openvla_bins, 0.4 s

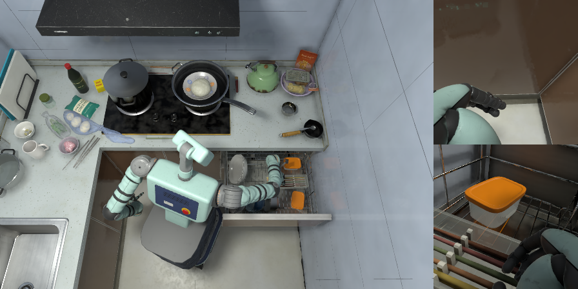R 457 239 1970, 51 25 82, -2 96 -28, 6, tips 15 26 91, 15 53 92, 5 37 62. L -544 351 1997, 23 -43 87, 83 -39 -41, 81, tips 13 10 103, 18 -89 104, 3 -89 105. Base. Camera 2390, 0 -42 -91

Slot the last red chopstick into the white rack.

128 122 116 128 128 128 17 128 128 128 128 128 128 128 128 128 128 128 128 128 128 128 255 128 128 128 128 128 128 128 128 128 128 128 128
